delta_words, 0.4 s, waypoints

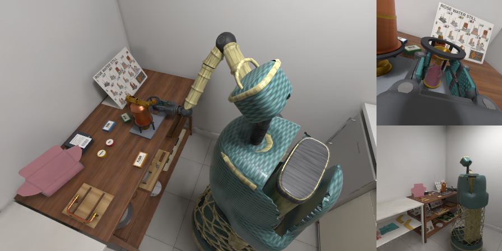R -238 991 979, -92 11 37, 38 0 93, 41. Base. Camera 1091, -1 78 62, 100 1 0

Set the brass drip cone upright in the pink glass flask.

R left 2 down 5 tipnear 2 tipright 7 close 10 B500500500
